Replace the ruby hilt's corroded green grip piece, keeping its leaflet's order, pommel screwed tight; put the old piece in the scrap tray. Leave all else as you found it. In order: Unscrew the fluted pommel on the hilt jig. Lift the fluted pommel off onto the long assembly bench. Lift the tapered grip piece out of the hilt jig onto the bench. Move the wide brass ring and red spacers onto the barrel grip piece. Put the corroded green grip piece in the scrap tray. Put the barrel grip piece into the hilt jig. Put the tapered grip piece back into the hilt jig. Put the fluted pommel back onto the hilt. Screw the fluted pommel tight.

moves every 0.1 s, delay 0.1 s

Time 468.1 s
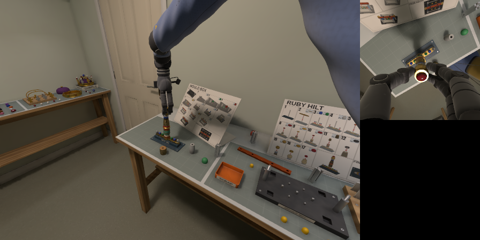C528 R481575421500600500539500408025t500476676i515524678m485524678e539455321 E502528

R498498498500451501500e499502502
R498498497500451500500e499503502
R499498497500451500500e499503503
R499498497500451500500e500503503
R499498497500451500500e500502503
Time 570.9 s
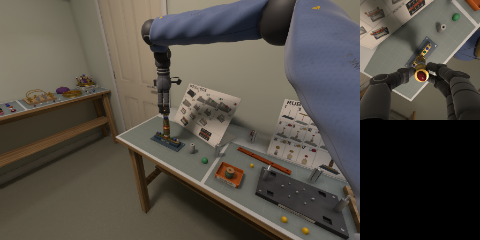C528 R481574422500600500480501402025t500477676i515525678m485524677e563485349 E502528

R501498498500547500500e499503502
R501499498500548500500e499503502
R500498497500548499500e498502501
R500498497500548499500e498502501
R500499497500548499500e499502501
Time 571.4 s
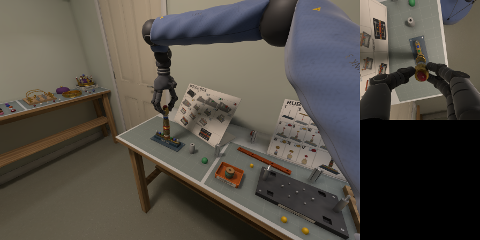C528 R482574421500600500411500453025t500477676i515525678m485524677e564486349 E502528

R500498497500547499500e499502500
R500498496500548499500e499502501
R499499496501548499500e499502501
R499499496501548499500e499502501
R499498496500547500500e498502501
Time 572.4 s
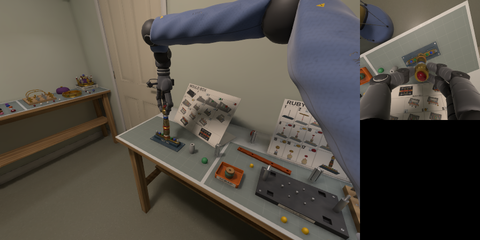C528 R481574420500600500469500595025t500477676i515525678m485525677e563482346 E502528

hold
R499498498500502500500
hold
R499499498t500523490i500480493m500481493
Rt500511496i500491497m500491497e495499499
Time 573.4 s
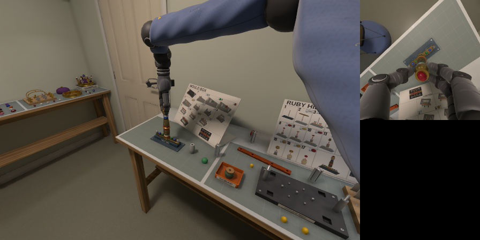C528 R481574420500600500473500596032t500473676i515529678m485528678e561478344 E502528

R499499500500458500500i500506500
R499499499500452500500i500503500m500503500e489488491
R500498500500448500500m500501500
R500498500499447500500e488486488
R500498501499446501500
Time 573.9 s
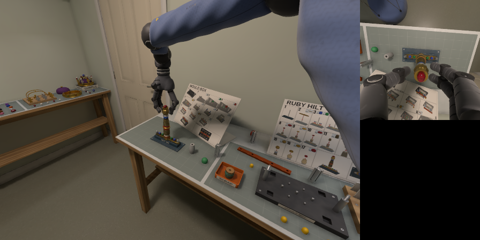C528 R482574421501600500413500549045t500466676i515534678m485534678e558471339 E502528

R500499501500445501500e486486487
R499499500500444501500
R499498499500443500500
R499498500501444500500e483486486
R498498500500443501500
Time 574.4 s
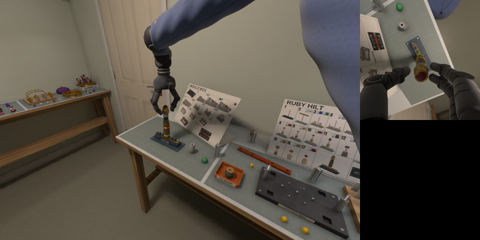C528 R482574421501600500420501441046t500465676i515534678m485534678e548461329 E502528

R498498500500441501500
R498499500500440501500
R498498500500441501500e480490486
R498498499500445500500e484494490
R498498498501450500500e494499497
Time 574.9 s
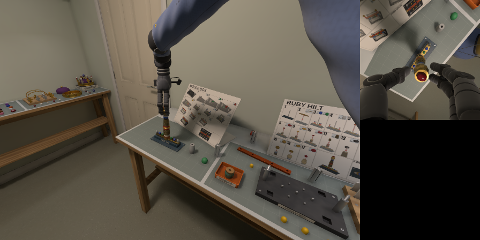C528 R481574422501600500513500401046t500465676i515534678m485534678e539455321 E502528

R498499498500452501500e500502502
R499499499500453501500e500503503
R499499499500452500500e499503503
R498499498500452500500e499503503
R497498498500453500500e499503503
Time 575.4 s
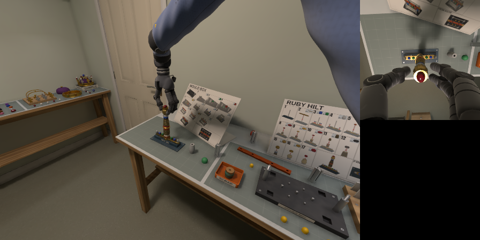C528 R481574421500600500586500448046t500465676i515534678m485534678e539454321 E502528

R498499498500453500500e499503503
R499499498499453500500e499502503
R499499498499452500500e499502503
R499499498500452500500e499503503
R499499497500452500500e500503502
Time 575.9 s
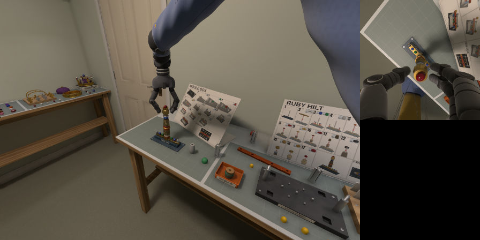C528 R481574421500600500594499533046t500465676i515534678m485534678e539454321 E502528

R499498498500454500500e500502502
R500498498500456500500e499502503
R500498499499467500500
R499499499499484500500e499504504
R498498499500496500500
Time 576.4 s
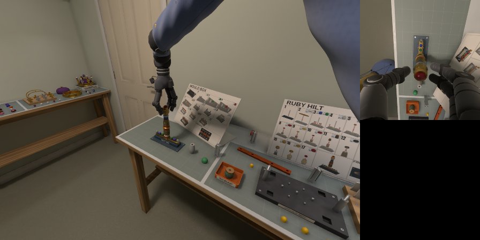C528 R481574421500600500556500583045t500465676i515534678m485534678e539454320 E502528

hold
hold
Rt500504500i500495500m500496500
R499499499
Rt500504500i500495500m500496500
Rt500504501i500495500m500496501
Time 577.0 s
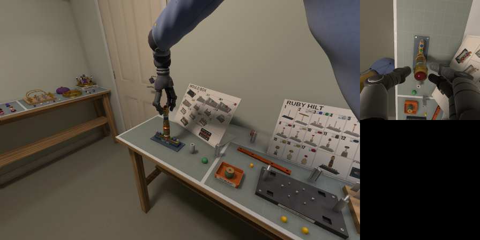C528 R481574421500600500555500583039t500469676i515530678m485531678e539454320 E502528

Rt500504501i500495500m500496501
Rt500504500i500495500m500496500
Rt500501500i500495500m500494500
Ri500500499m500494500
Rt500501500i500499500m500499500
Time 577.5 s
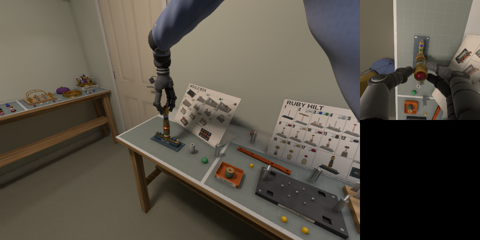C528 R481574421500600500555500583031t500471677i515525678m485524679e539454320 E502528

Rt500512496i500491497m500493497
Rt500521492i500484495m500487495
Rt500521492i500483495m500485495
R499499499500509500500i500484495m500486495e505506508
R499499499500525500500
R499499500500540500500t500521492i500483494m500485495
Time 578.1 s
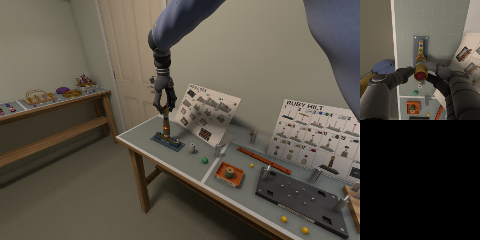C528 R481574421500600500563500578027t500474676i515524678m485524678e540454321 E502528

R498499500500551500500t500522492i500482494m500484495
R498499500501556499500t500525490i500480493m500482494
R498499500500557499500t500527488i500478492m500480492
R499499500500557499500
R499499500500558499500
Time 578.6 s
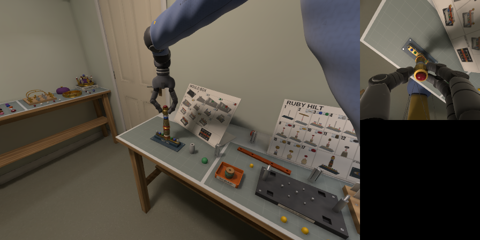C528 R481574421500600500598500481026t500475676i515524678m485523678e550462331 E502528

R499499500500557499500
R499499500500557499500
R500499500500555499500
R500499499501555499500
R500499499501555499500
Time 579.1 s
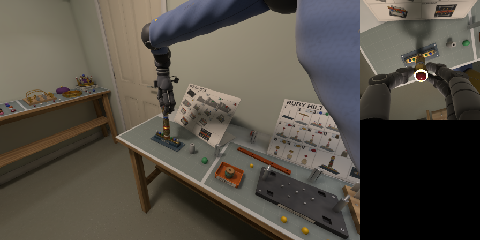C528 R481574421500600500543500410026t500475676i515524678m485524678e556470338 E502528

R500499499500554500500
R500499498500553500500e505518513
R500500498500551499500
R500500498500550499500
R499499498500550500500
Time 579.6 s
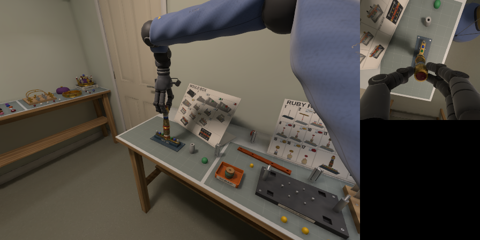C528 R482574421500600501441501419026t500475676i515524678m485523677e562481346 E502528

R500500498500550500500e502514510
R499500498500550499500
R499499497500549499500e499509506
R499499497500548499500e499505503
R499500497500548499500e498503502
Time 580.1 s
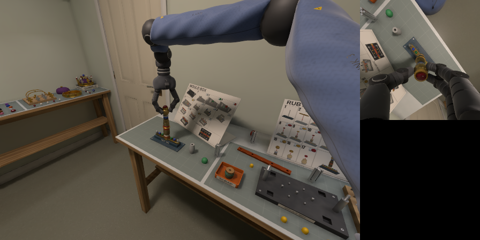C528 R482574421500600500400500497026t500475676i515524678m485524677e564485349 E502528

R499500497500548499500e498502501
R499499497500547500500e498502501
R498500497500548499500e497503501
R498500498500547499500e495498499
R498499498500544499500e492487492
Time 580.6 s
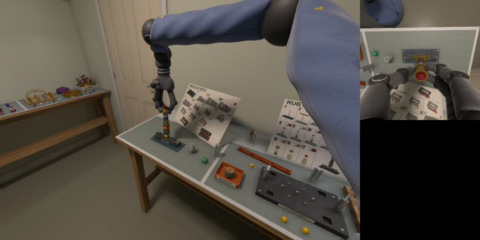C528 R481574420500600500435500576026t500475676i515524678m485523677e564485348 E502528

R498499498500535499500e490484489
R499499498500519499500
hold
hold
Rt500523491i500481493m500483494e497497498
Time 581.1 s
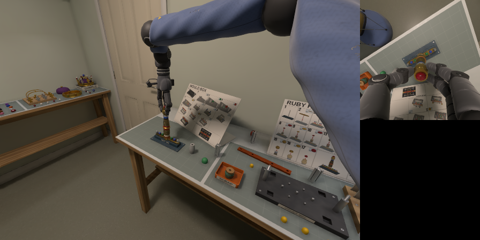C528 R481574420500600500463500593026t500475676i515524678m485524677e562480345 E502528

Rt500510497i500492498m500493498e495495496
Rt500499500i500501500m500501500e495496497
R499499498500497500500t500498500i500501500m500502500e495498498
R499500499500483500500t500497500i500502500m500502500e495495496
R499499499500467500500t500496500i500503500m500503500
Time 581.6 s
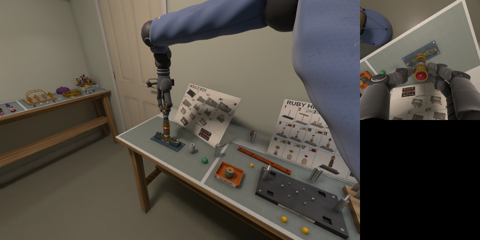C528 R481574420500600500454500589032t500472676i515527678m485527678e561477343 E502528

R499499499500456500500t500493500i500507500m500507500
R500499500500450500500e490488490
R500498500500447500500
R499498500500446500500e487485488
R499498500500446501500
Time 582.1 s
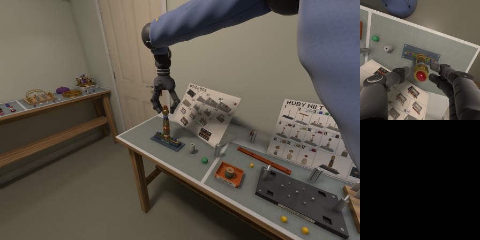C528 R482574421501600500401501517045t500465676i515534678m485533678e556469337 E502528

R499498500500446501500e486486487
R499499500500444500500
R499498500500444500500
R498498500500443501500e483487487
R498499500500443501500
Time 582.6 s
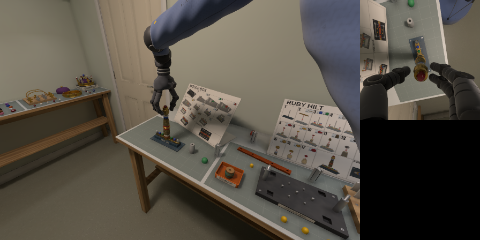C528 R481574421500600500435500424046t500465676i515534678m485534678e548461329 E502528

R498499499500443500500
R498499499500443500500
R498498500500445501500
R499498499500449501500
R499498499500452501500e495499498
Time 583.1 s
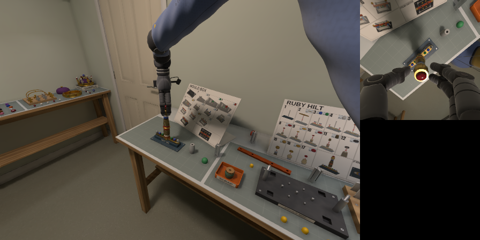C528 R481574422501600500532500405046t500465676i515534678m485534678e539455321 E502528

R498499498500452501500e500502503
R498500499500452500500e501503504
R499499498500453500500e499503503
R498499498500453500500e499503502
R499498498500452500500e499503502
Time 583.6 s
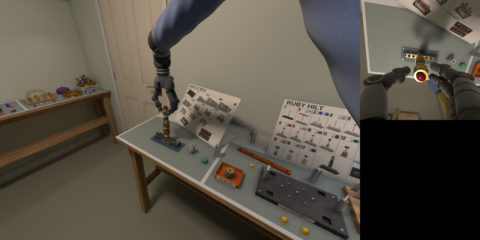C528 R481574421500600500594500465046t500465676i515534678m485534678e539455321 E502528

R498498498500452500500e499503503
R499499498499451500500e500503503
R499499498499452500500e500502503
R499499498500452500500e500502503
R499499498500454500500e500502502
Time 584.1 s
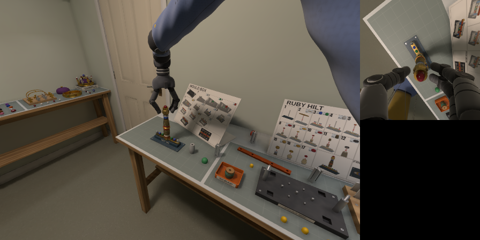C528 R481574421500600500586499551046t500465676i515534678m485534678e539454321 E502528

R500499498500458500500e499503502
R500498498499470500500
R499498499500486500500
hold
R499499499500500500500
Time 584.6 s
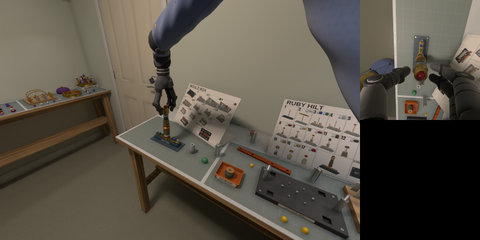C528 R481574421500600500556499583046t500465676i515534678m485534678e538454320 E502528

Ri500499499
Rt500504500i500494499m500496500
Ri500495500
Rt500504500m500496500
Rt500504500i500496500m500496500
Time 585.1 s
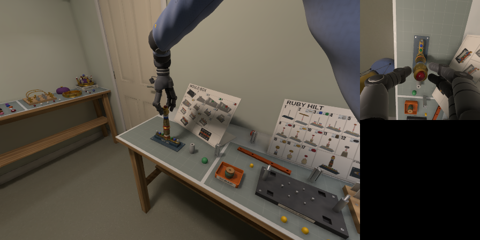C528 R481574421500600500556500583039t500469676i515529678m485531678e538454320 E502528

Rt500504500i500495500m500496500
Rt500504500i500495500m500496500
Rt500499500i500495500m500496500
Ri500501500m500496500
Ri500501500m500496500
Rt500507499i500495499m500496499
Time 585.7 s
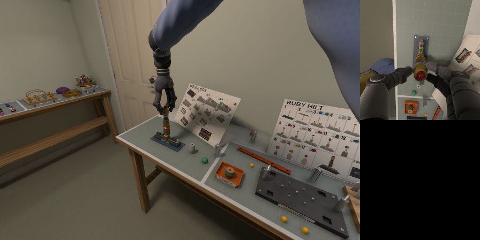C528 R481574421500600500556500583032t500470676i515526678m485525678e538454320 E502528

Rt500517495i500486496m500489496
Rt500517495
R499499499500510500500t500517494i500486495m500487495e509508511
R498499499500527500500t500518493i500485495m500486495
R498499500500542500500t500519493i500484495m500485495
R498499500500552499500t500522491i500482493m500483494
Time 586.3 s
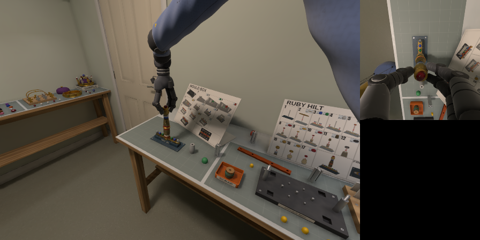C528 R481574421500600500575500566027t500474676i515524678m485524677e543457324 E502528

R498499500501557499500t500524490i500480493m500481493
R498499500501558499500t500525489i500479492m500480493
R499499500500559500500
R499499500500558500500
R499499500500557499500
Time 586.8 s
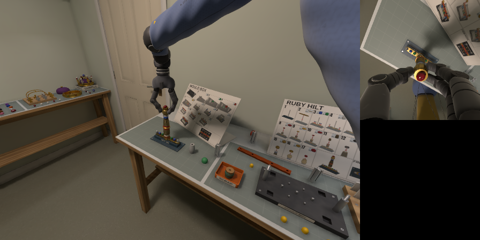C528 R481574421500600500595500469026t500474676i515523678m485523677e552465333 E502528

R499499500500557499500
R499499500500556499500
R500499500500555499500
R500499499500555499500e507519515
R500499499500554500500
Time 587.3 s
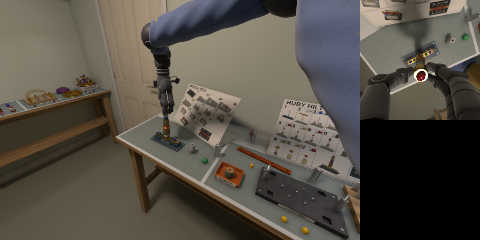C528 R481574421500600500532500405026t500475675i515524678m485524677e557473340 E502528

R500499499500553499500
R500499498500553499500e503518512
R500499498500553499500
R500499498500552499500
R500499498500550499500e503515510
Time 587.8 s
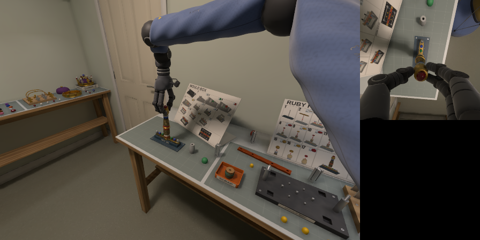C528 R481574421500600500438500422026t500474676i515523678m485523677e562481346 E502528

R500500497500549499500
R499500497500548499500e500508505
R499499497500548499500e498504502
R499499497500548499500e498502500
R499500497500548499500e498503501
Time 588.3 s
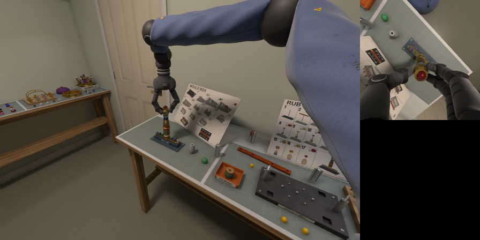C528 R482574421500600500401500510026t500475676i515523678m485523677e564486349 E502528

R499500497500548499500e497502501
R499499497500548499500e497503502
R498499497500547499500e495497498
R498500498500544499500e490485490
R498499498500532499500e489484489
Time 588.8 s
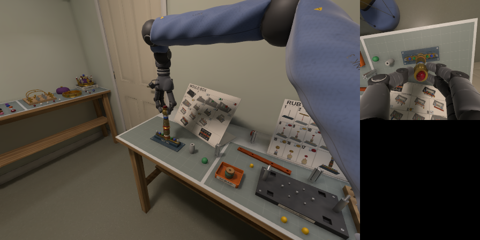C528 R481574420500600500438500578026t500475675i515524678m485523677e564485348 E502528

R499499498500515500500
hold
hold
Rt500519493i500484494m500485495e494497498
Rt500506498i500494499m500495499
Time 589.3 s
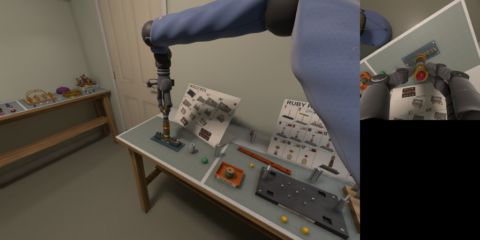C528 R481574420500600500463500593026t500475676i515523678m485523677e562479345 E502528

Rt500499500i500501500m500501500
R499499498500497500500t500498500i500502500m500502500
R499500498500483500500t500497500i500503500m500503500e493495497
R499500499500468500500t500496500i500503500m500503500
R499498499500456500500t500494500i500507500m500507500
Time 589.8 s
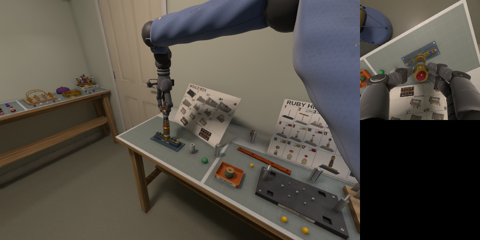C528 R481574420500600500454500589032t500472676i515527678m485527678e561477344 E502528

R500498500500450500500e489487491
R500498500500448500500t500496501
R499499500500447500500e486486488
R499499500500446500500
R499498500500446500500
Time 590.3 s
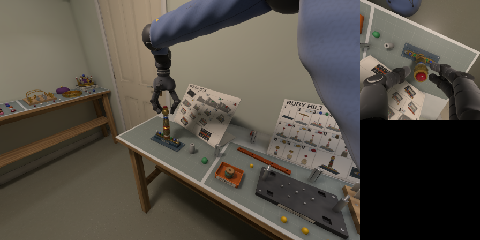C528 R482575421501600500400501508046t500465677i515534678m485533678e554468336 E502528

R499498500500445501500e485486487
R499499500500444501500
R499498500500443501500
R498498500500443500500
R498498500500444500500e480488486
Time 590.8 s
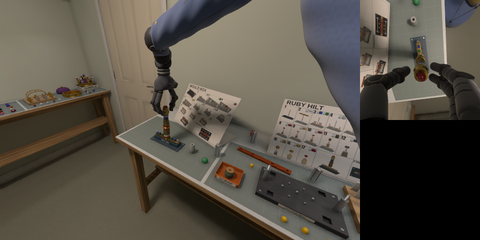C528 R481574421500600500443500418046t500465677i515534678m485534678e546460328 E502528

R497499499500443500500
R498498499500445501500
R499499499500449501500
R500498499500452501500e495499497
R498499498500453501500e499503502
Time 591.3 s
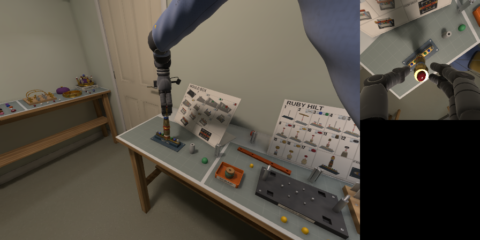C528 R481575422501600500538500407046t500465677i515534678m485534678e539455321 E502528

R498499499500453501500e501504504
R498499498500453500500e499503504
R498499498500452500500e499503504
R498499498500452500500e499503503
R499499498500452500500e499503503
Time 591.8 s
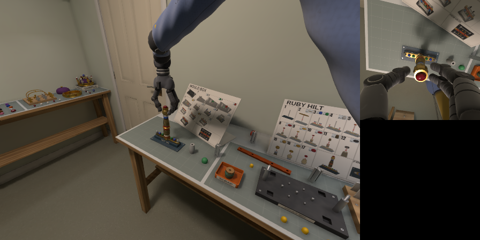C528 R481574421500600500596500471046t500465677i515534678m485534678e539455321 E502528

R499499498500453500500e499502503
R499499498500453500500e499502503
R499499498500453500500e499503503
R499498498499455500500e499503503
R500498498499457500500e499503503
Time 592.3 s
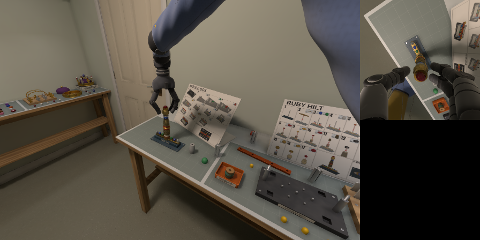C528 R481575421500600501584499555046t500465677i515534678m485534678e539454321 E502528

R500499498500469500500
R499499499500486500500
hold
hold
Rt500501500i500499500
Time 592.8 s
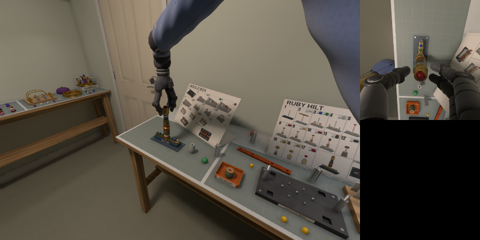C528 R481574421500600500559500581046t500465677i515534678m485534678e538454320 E502528

Rt500505500i500495500m500495500
hold
Rt500505500i500495500
Rt500505500i500495500m500496500
Rt500505500i500495500m500496500
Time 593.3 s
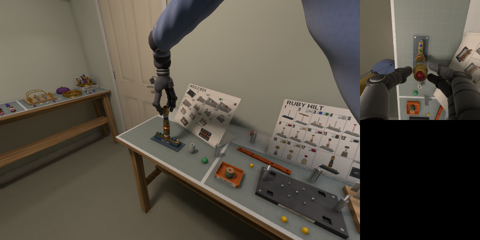C528 R481574421500600500559500581036t500470677i515529678m485529678e538454320 E502528

Rt500502500i500495500m500496500
Rt500500499i500495500m500496500
Rt500502499i500499500m500501500
Rt500513496i500492497m500493498
R499499498t500524492i500485495m500485495
Rt500530488i500479492m500479493
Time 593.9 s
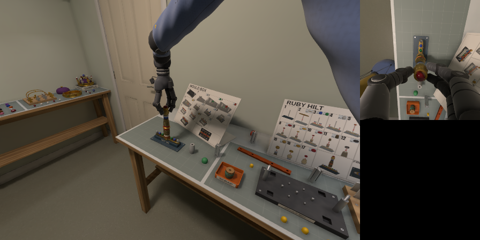C528 R481575420500600500559500581028t500474676i515524678m485525678e538454320 E502528

Rt500528488
R499499500500510500500i500478492m500479493e509508511
R499499500500526500500
R499499500500542500500
R499499500501552499500i500479492
